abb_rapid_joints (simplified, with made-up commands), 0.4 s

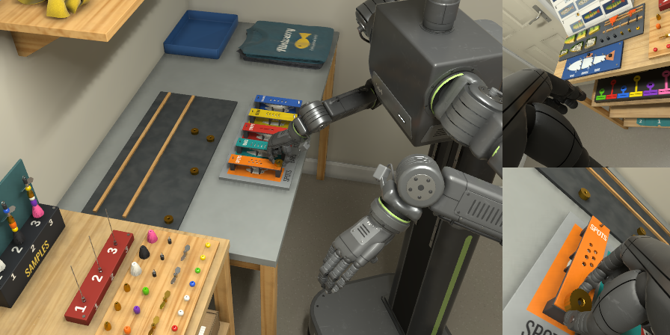R joints -31 19 -11 129 -20 -73 58, 308 -251 885, 0 1 -100, 83 -56 0, 11, tips 13 23 104, 13 54 105, 6 38 53, -8 36 47, -18 35 43. L joints 116 104 -101 136 -109 77 -137, 380 390 1207, 0 0 -100, -99 -17 0, 81, tips 13 10 103, 18 -89 104, 3 -90 105, -11 -90 102, -24 -88 86. Torso joints 873. Base. Camera 668 915 1963, -17 -72 -67, -97 25 -2
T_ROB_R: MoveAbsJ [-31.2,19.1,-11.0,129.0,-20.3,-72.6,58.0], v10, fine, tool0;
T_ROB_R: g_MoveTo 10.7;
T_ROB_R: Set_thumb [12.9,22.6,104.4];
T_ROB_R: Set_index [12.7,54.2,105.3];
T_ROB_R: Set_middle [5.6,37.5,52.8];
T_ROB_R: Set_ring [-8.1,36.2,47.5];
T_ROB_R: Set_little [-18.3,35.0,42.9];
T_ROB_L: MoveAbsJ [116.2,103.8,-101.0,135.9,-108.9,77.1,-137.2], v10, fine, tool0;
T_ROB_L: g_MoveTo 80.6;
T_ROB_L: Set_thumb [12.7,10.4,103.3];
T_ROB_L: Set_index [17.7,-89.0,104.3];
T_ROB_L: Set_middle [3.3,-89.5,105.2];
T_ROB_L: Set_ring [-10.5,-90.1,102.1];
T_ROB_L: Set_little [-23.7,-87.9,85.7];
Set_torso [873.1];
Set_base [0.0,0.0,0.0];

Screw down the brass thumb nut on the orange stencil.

T_ROB_R: MoveAbsJ [-33.0,33.9,-11.6,129.2,-5.6,-60.0,47.6], v150, fine, tool0;
T_ROB_R: g_MoveTo 13.4;
T_ROB_R: Set_thumb [12.5,20.3,104.5];
T_ROB_R: Set_index [12.5,56.7,105.3];
T_ROB_R: Set_middle [5.6,37.6,52.7];
T_ROB_R: Set_ring [-8.2,36.4,47.4];
T_ROB_R: Set_little [-18.0,35.0,42.8];
T_ROB_L: MoveAbsJ [116.1,103.8,-101.1,136.0,-109.1,76.9,-137.0], v10, fine, tool0;
Set_torso [874.1];
